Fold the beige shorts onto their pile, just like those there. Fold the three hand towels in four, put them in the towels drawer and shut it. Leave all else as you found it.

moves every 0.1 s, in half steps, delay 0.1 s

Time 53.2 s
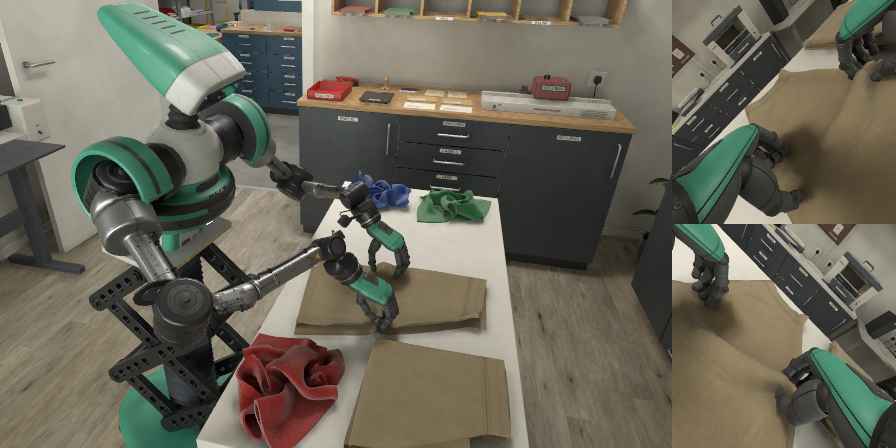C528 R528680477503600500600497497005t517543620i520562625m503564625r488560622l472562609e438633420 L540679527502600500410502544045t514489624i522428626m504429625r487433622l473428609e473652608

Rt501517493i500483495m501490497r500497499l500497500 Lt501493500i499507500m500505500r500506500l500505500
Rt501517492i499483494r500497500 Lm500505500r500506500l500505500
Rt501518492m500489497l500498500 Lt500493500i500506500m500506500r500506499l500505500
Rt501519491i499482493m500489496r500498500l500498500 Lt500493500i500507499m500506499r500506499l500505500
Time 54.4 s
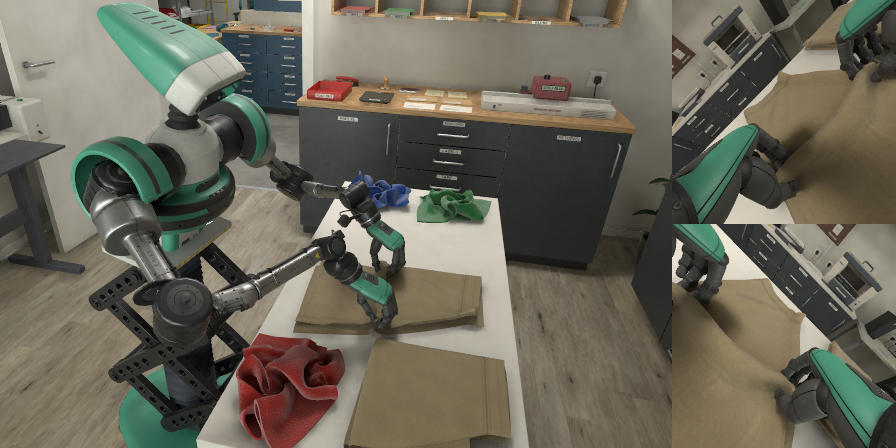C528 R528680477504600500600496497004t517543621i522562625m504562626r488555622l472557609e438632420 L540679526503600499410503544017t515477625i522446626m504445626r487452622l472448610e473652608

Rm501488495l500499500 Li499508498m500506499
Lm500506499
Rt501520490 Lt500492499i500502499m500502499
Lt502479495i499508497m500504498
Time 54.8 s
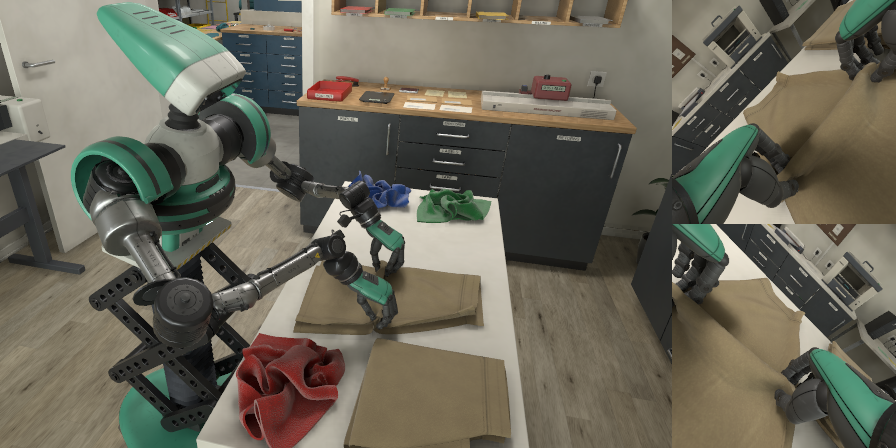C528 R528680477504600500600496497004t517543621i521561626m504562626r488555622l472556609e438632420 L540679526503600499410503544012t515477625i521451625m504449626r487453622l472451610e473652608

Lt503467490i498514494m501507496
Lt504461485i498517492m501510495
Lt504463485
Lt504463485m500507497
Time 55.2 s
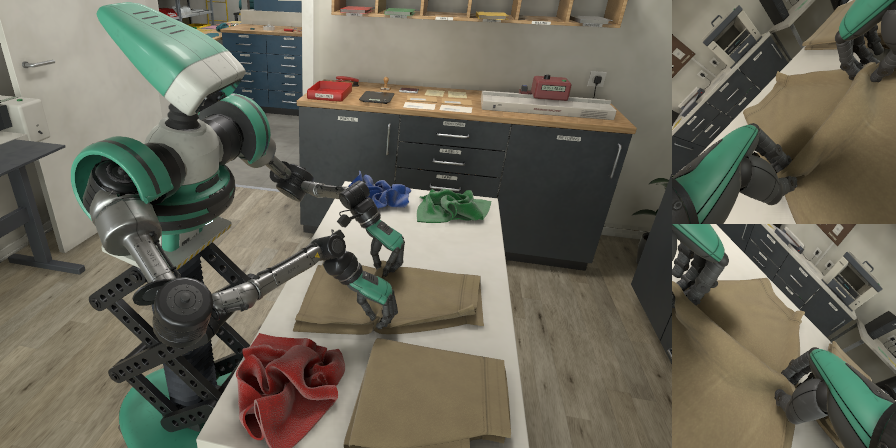C528 R527680477504600500600496497004t517543621i521561626m504562626r488555622l472556609e438632420 L540679526502600499410502544003t515471625i522453624m505453624r487453622l472451610e473652608

L501512502m500507497
R500508496 Lt504463484i498517491m501508496
Lt504463484
Li498518491
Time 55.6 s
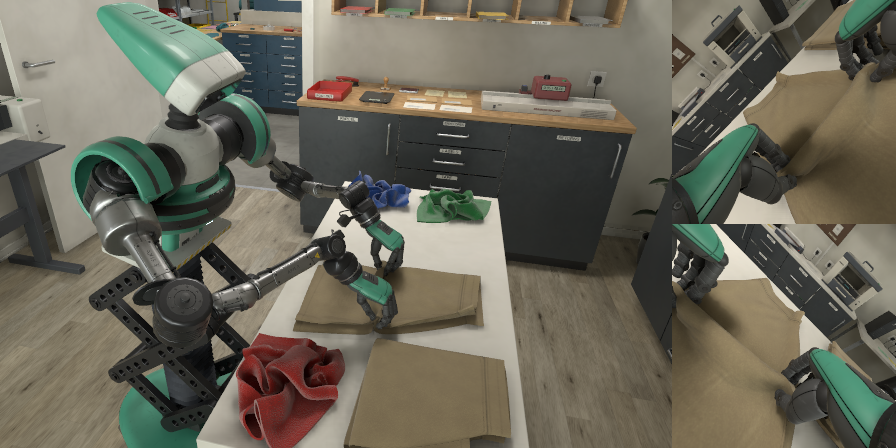C528 R527679477503600500600497497004t517543621i521561626m504562626r488555622l472556609e438632420 L540679526502600499410502544002t515470625i521452625m507453624r487453622l472451610e473652608

Rr500499499
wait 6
L501512502
R500508496499502503500
hold
hold
hold
hold
hold
L501510502
hold
R500506496
hold
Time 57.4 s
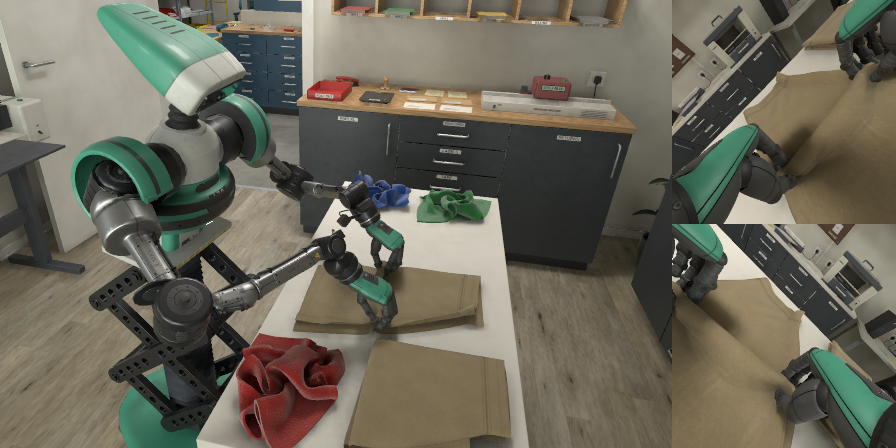C528 R527679477503600500600497496004t517543621i521561626m504562626r487554621l472556609e438632420 L540679526502600499410502544002t515470625i521453625m508453624r487453622l472451610e473652608

hold
R501494497500500500500 L501498502500500500500
R500480496499500498500 L501484502501500497500
R501460497497500495500t502521490 L504464502498500494500m497508496
R499446498497500492500i499480493 L502448503497500492500
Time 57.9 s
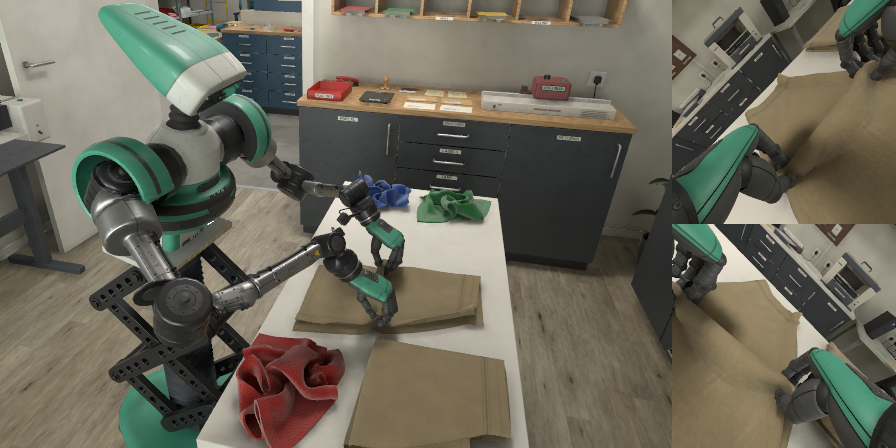C528 R528675477505600499600495496003t517543621i521561626m504561626r487554621l472556609e438631419 L540675527504600499410504544002t515469625i521452625m506452624r487453622l472451610e474651608

R499442498498500494500 L499442503497500492500
R499442498498502494500m500488495r500499500l500499500 L498442501499500491500
R501442497497502492500t502522489i499480492 L501442502500500493500
R501446497497500492500m500488495r500499500e505476492 L501446502498500494500
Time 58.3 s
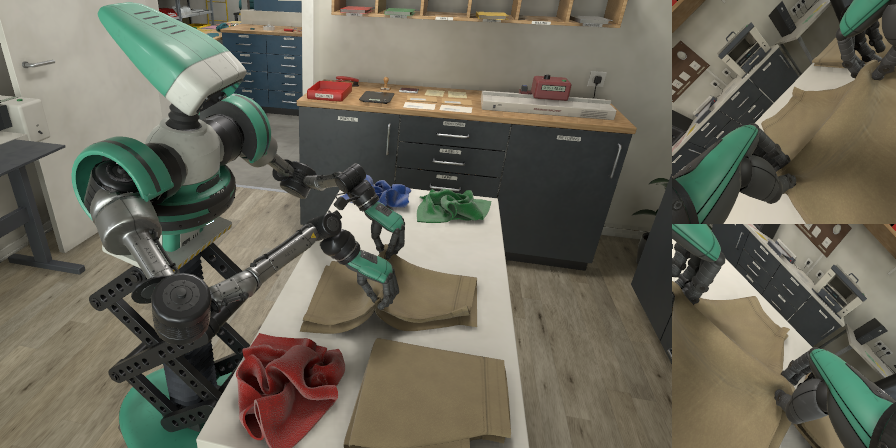C528 R528663477510599498599489496003t517543621i520561626m504561626r487553621l472555609e439628417 L540663527510599498411510544002t515469625i521452625m502452625r487453622l472451610e477649609

R501454497r500499500 L501454502498500494500
R499466498498500497500i500479492m501488495 L501464502500500496500
R499482498 L501480502
Rl500499500
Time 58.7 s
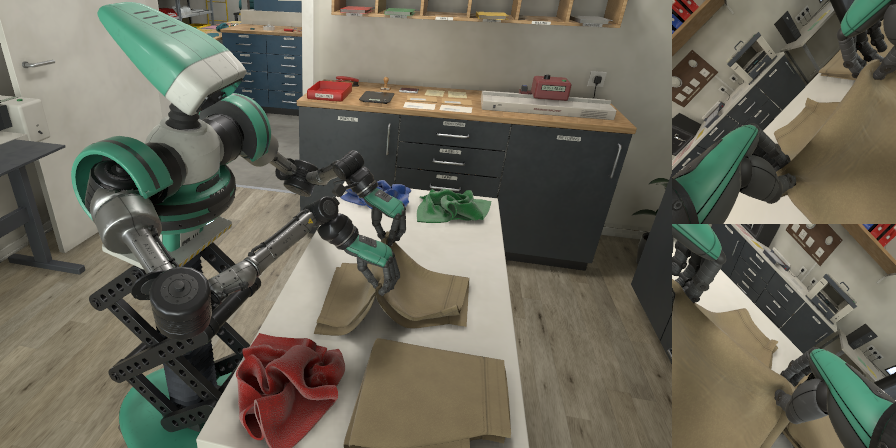C528 R528655476513599496599486496003t518543621i523560626m504560626r487553621l472555609e440625416 L541655527513599497411513544002t515469625i521452625m502452625r487453622l472451610e479648608

Rt501523489m501488495r500499500
R500500500
hold
Rm500487494
Rt501524488
R499498498l501499500 L498498501
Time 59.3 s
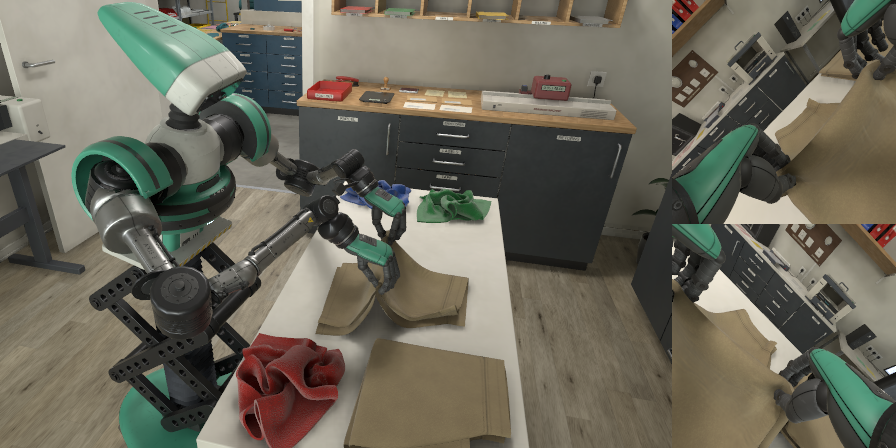C528 R528655476513599496599487496002t518543622i523560626m503559626r487552621l472554609e440625416 L541655527513599497411513544002t515469625i521452625m502452625r487453622l472451610e479648608

R499492498501500497500r500499500 L498494501499500498500
R500484500i497479491 L500484500
R498474501500500496500 L500474500500500496500
R500462500497500492500 L500462500497500492500
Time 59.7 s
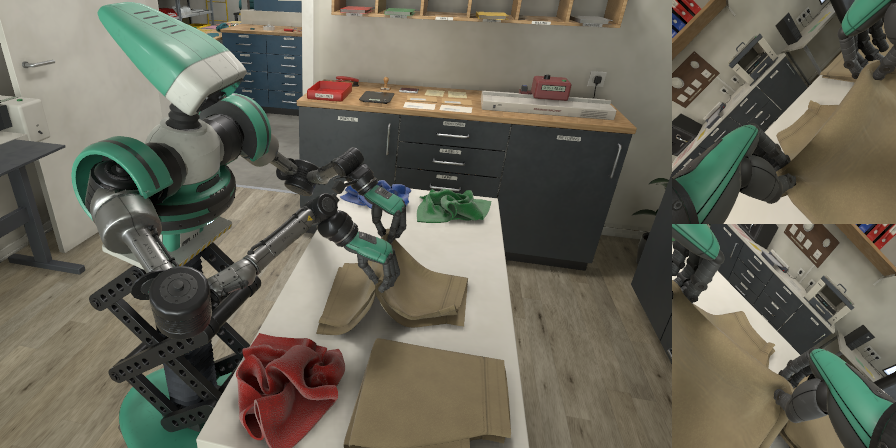C528 R528652476515599496599484496001t518543622i525560626m503559626r487551621l473553609e440624416 L541652527515599496411515544002t514469625i521452625m502452625r487453622l472451610e479647608

R502450499496500491500i495479492 L501452502498500489500
R503444498498500489500 L503446501498500489500
R504444500498500489500 L506444498498500489500
R507446496497500488500m502488495l500499500e507478496 L508446497498500489500
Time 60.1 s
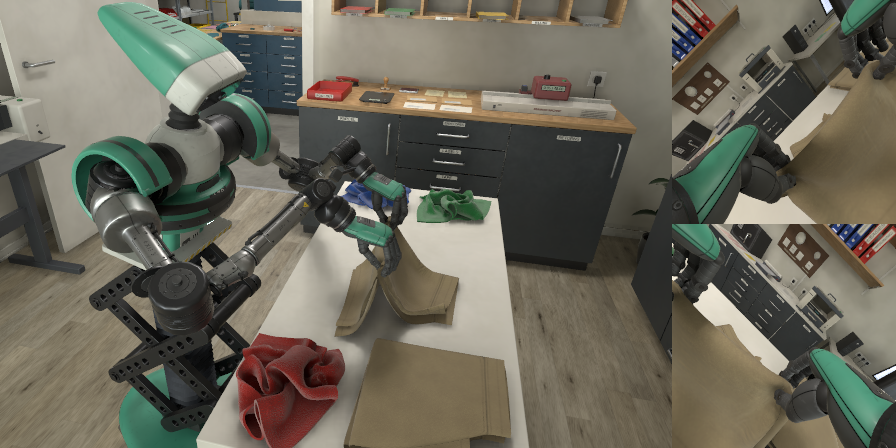C528 R529641476523597494597477497001t517543622i522560627m503559626r487551621l473553609e441621415 L542641526523597494413523543002t514469625i521452625m502452625r487453622l472451610e483645607

R509446496497500488500t502524488i497478491e507476496 L511448498497500488500
R509450496496500491500r500499500 L511450498497500488500
R509452496496500491500 L511452498497500488500
R511456495497500488500 L511456495497500488500
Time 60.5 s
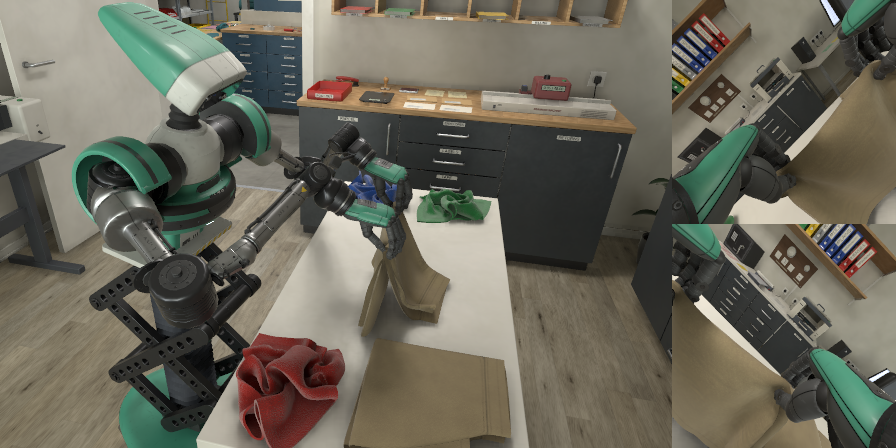C528 R532630475530595492595469497001t518543622i518561627m504557626r487550621l473552609e442617415 L545631526531595492415531543002t515469625i521452625m502452625r487453622l472451610e486643605

R512458490497500485500t501525488 L512456492497500488500
R515458486497500485500 L513458487497500488500
R516460478496500486500 L516462480496500486500
R519462474496500486500m501488494 L520462475497500485500
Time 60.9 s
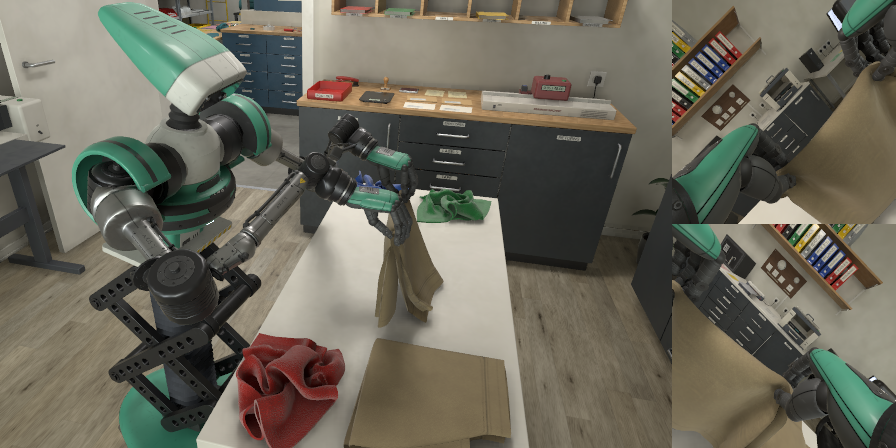C528 R535622472540591490591459498001t518544622i518561627m504558627r487550621l473552609e442615414 L548622523540591490418540542002t515468625i521452625m502452625r487453622l472451610e490641601

R522462467496500486500 L522464467497500485500
R523464459497500485500 L523464462496500486500
R525466453497500485500e483488485 L524466456496500486500
R526468452496502486500 L527468454497500485500
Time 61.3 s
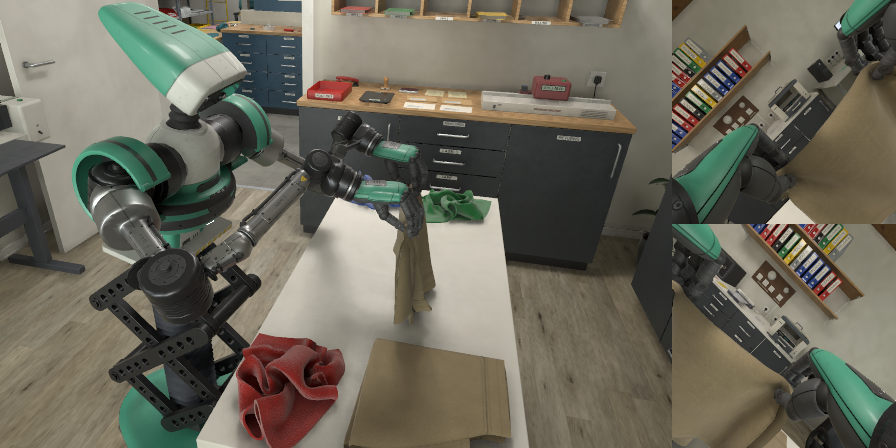C528 R541614464549586488587450500001t518544622i518561627m504558627r487550621l473552609e439613412 L554614515549587488423549541002t515468625i521452625m502452625r487453622l472451610e495639593

R527470449496502486500 L528468451496502483500
R527474449497500488500 L528472451496500486500
R525478453497500488500 L525478453495500489500
R520482461498500489500 L520484461496500491500
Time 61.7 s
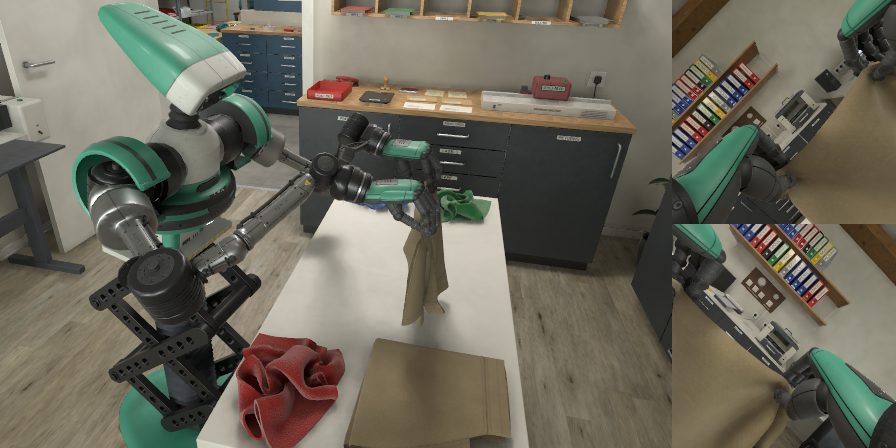C528 R547608454557581485582443501001t518544622i518561627m504558627r487550621l473552609e437612410 L560608504557581486428557539002t515468625i521452625m502452625r487453622l472451610e499638584

R513490472500500493500 L513488475497500492500
R507492486500500496500 L507492486
R501496494
hold
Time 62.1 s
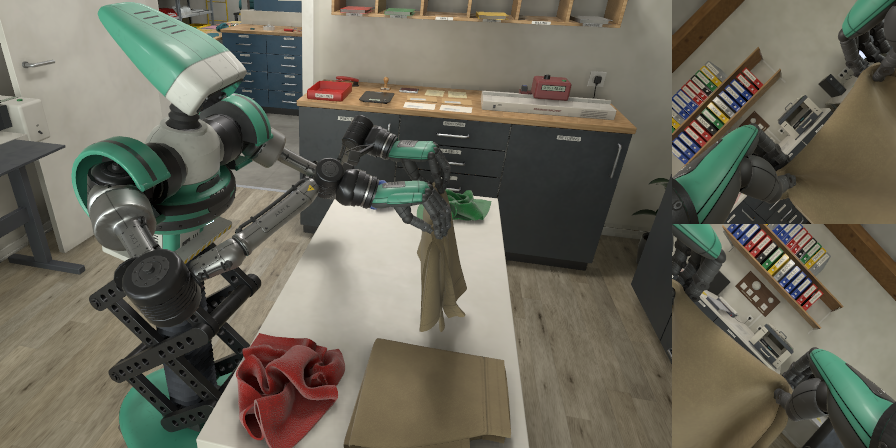C528 R549607450559579485580440501001t518544622i518561627m504558627r487550621l473552609e436612409 L562607500559579485430560539002t515468625i521452625m502452625r487453622l472451610e500637581

hold
R500498500
hold
B500494502
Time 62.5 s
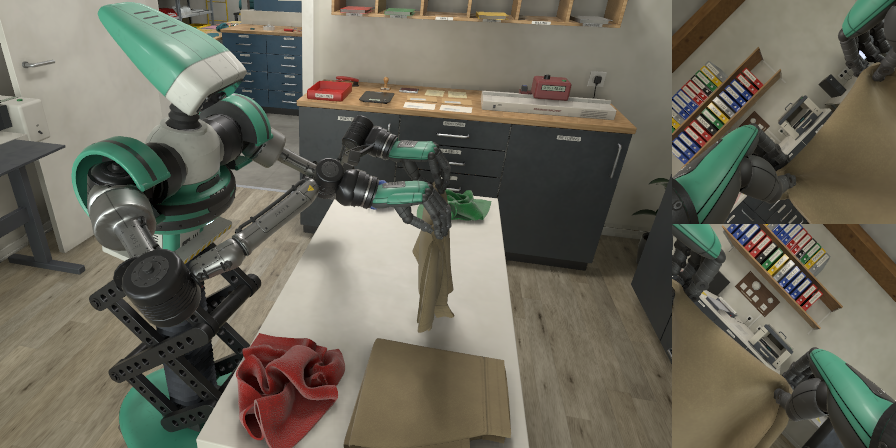C528 R549607450559579485580440501001t518544622i518561627m504558627r487550621l473552609e436612409 L562607500559579485430560539002t515468625i521452625m502452625r487453622l472451610e500637581

B501482506
B502468510
B503456514
B503448516
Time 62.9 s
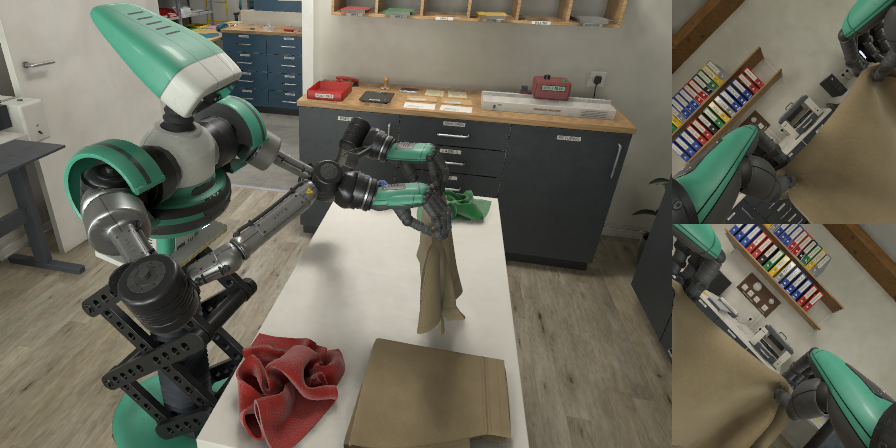C528 R548607443560579486580440504001t518544622i518561627m504558627r487550621l473552609e435612399 L559607494559579486429560537002t515468625i521452625m502452625r487453622l472451610e495637572

L497498495502500499500 B503445517
B503448517
Ri502476490 B503455515
L502498506 B503465512
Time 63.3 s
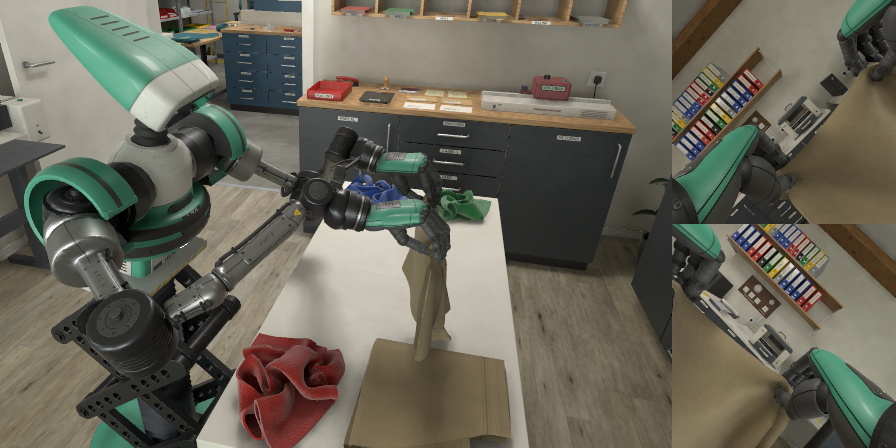C528 R544607428561579490580440507001t518544622i518561627m504558627r487550621l473552609e434612379 L553607479560579490427560534002t515468625i521452625m502452625r487453622l472451610e485637556

B502478507
hold
hold
hold
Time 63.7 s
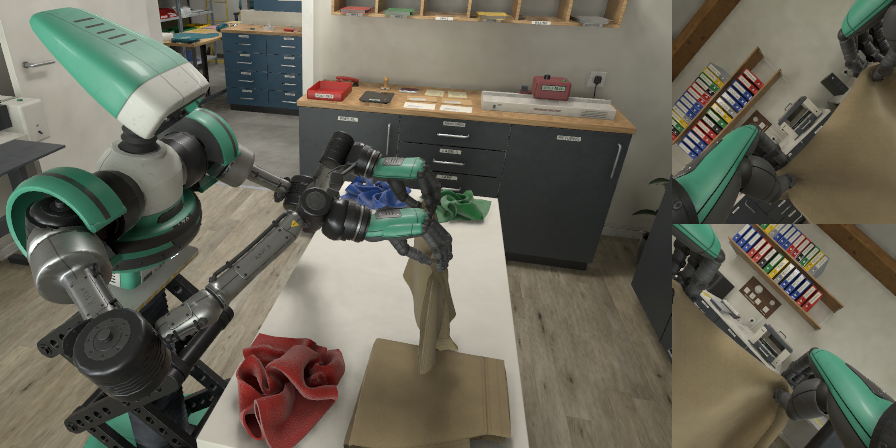C528 R544607424561579491580440508001t519544622i520561627m504558627r487550621l473552609e434612374 L552607476560579491427560533002t515468625i521452625m502452625r487453622l472451610e483637551

hold
hold
hold
hold
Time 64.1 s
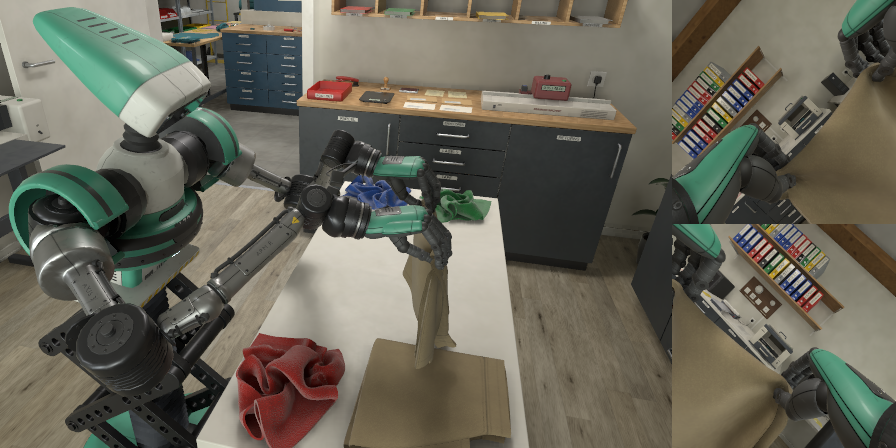C528 R544607425561579490580440508001t519544622i520561627m504558627r487550621l473552609e434612374 L552607476560579491427560533002t515468625i521452625m502452625r487453622l472451610e483637551

hold
hold
hold
hold
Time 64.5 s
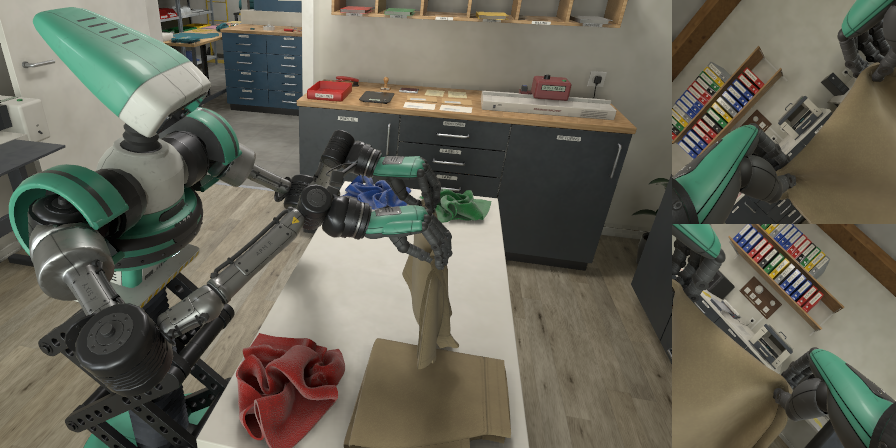C528 R544607425561579490580440508001t519544622i520561627m504558627r487550621l473552609e434612374 L552607476560579490427560533002t515468625i521452625m502452625r487453622l472451610e483637551

hold
hold
hold
hold
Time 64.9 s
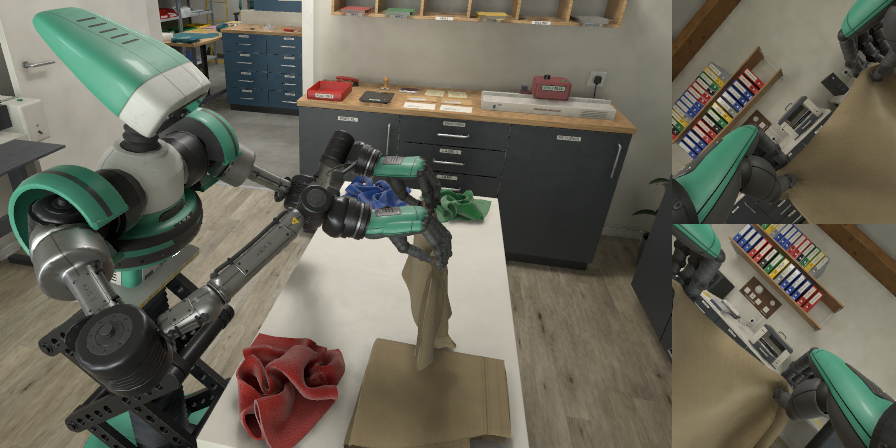C528 R544607425561579490580440508001t519544622i520561627m504558627r487550621l473552609e434612374 L552607476560579490427560533002t515468625i521452625m502452625r487453622l472451610e483637551

hold
hold
hold
hold
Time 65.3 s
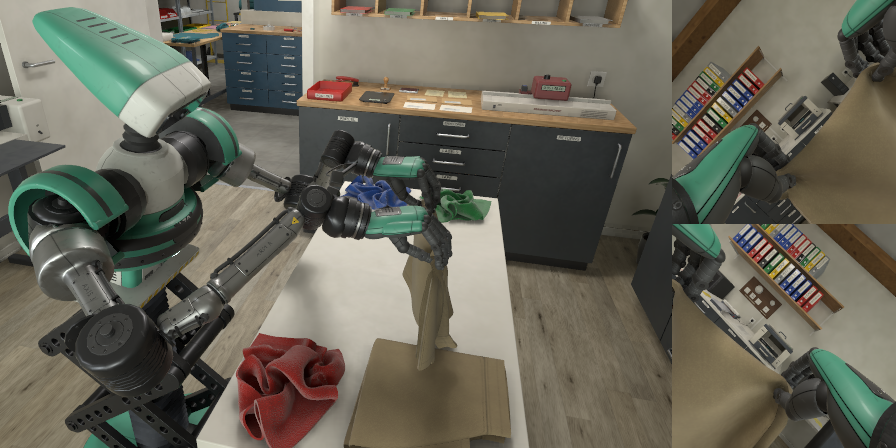C528 R544607425561579490580440508001t519544622i520561627m504558627r487550621l473552609e434612374 L552607476560579490427560533002t515468625i521452625m502452625r487453622l472451610e483637551

hold
hold
hold
hold
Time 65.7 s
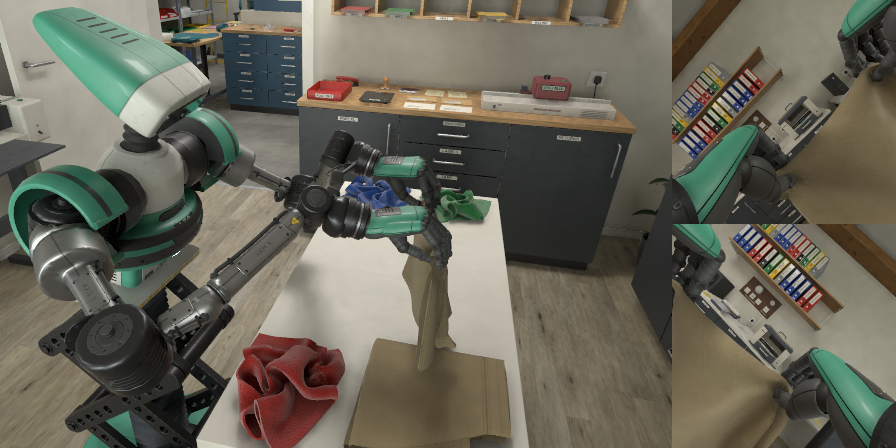C528 R544607425561579490580440508001t519544622i520561627m504558627r487550621l473552609e434612374 L552607476560579490427560533002t515468625i521452625m502452625r487453622l472451610e483637551

hold
hold
hold
hold
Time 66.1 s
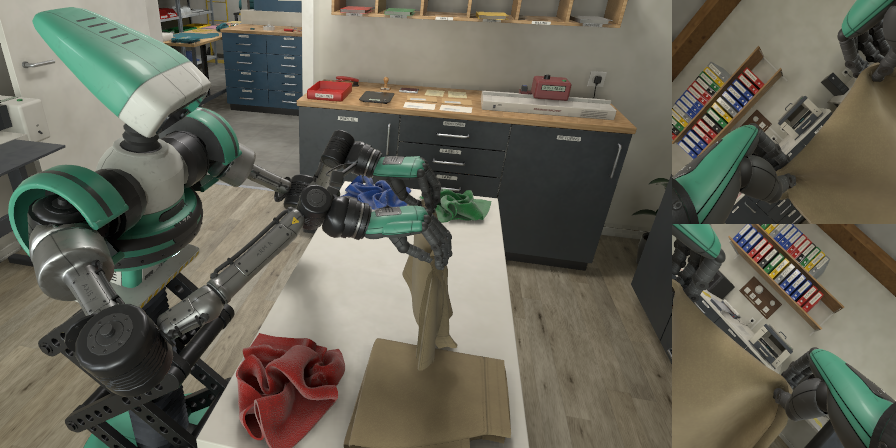C528 R544607425561579490580440508001t519544622i520561627m504558627r487550621l473552609e434612374 L552607476560579490427560533002t515468625i521452625m502452625r487453622l472451610e483637551

hold
R499496498 L499498498
R502496496 L502496496
R503494491499502498500 L506492491499500498500
R506490487 L509490487
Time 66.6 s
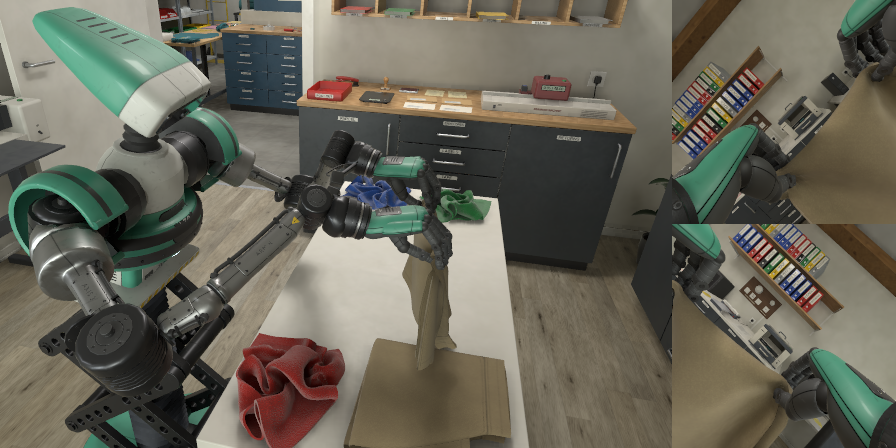C528 R544607424561579490580440508001t519544622i520561627m504558627r487550621l473552609e434612374 L553606476560579490427560533002t515468625i521452625m502452625r487453622l472451610e484637550

R510488482498502497500 L511488484498502497500
R512486478500502496500 L515486479
R514484474500502496500 L519486474498502497500
R519484471497504495500 L521484470497504495500
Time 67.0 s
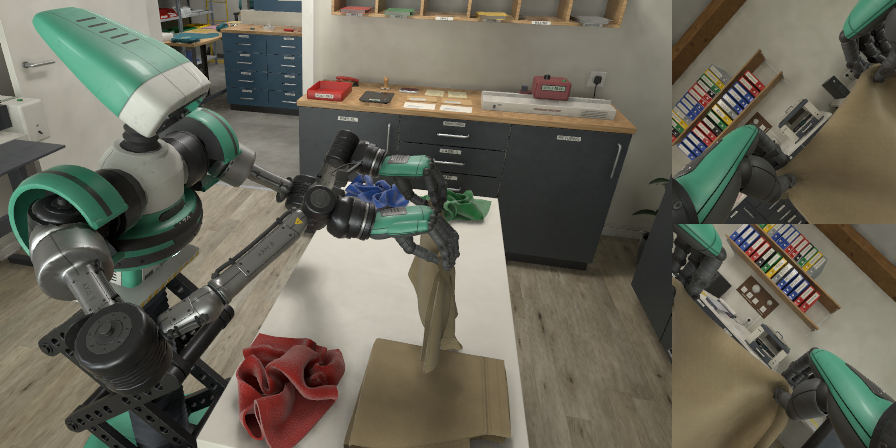C528 R547604420562577489578438507001t519544622i520561627m504558627r487550621l473552609e434611374 L556604471562578489428561533002t515468625i521452625m502452625r487453622l472451610e485635546

R521486470497504495500 L523486469498504494500
R521488470498502494500 L524486468498502494500
R522488467498502494500 L524490468497502495500
R522492467498504497500 L526492467496504493500
